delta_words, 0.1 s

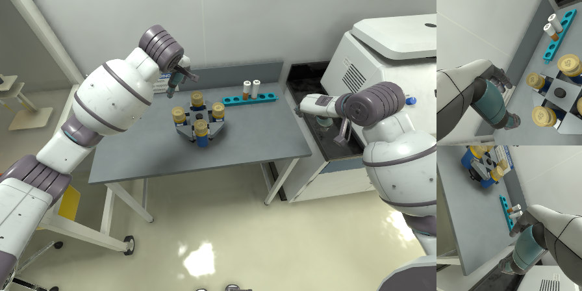R 327 532 470, 31 90 30, -69 0 72, 42, tips 21 16 153, 21 100 155, 8 55 93. L -159 489 605, -33 94 11, -29 1 -96, 70, tips 21 -13 153, 34 -103 155, 9 -103 154. Base. Camera 1499, 0 83 56, 100 0 0

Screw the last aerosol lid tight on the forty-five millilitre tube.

R down 1 open 1t500500500i500500500m500500500 L left 41 down 2 away 3 ccw 15 tipleft 4 open 1t500500500i500500500m500500500 B500500500
